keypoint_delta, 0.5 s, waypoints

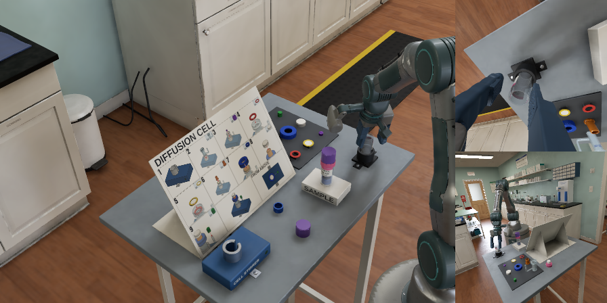R 349 1068 1299, -4 96 27, -99 0 -15, 51. Base. Camera 1146, -3 64 77, 100 5 0

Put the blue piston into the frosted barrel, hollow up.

R443448467489499509492499493 B500500500
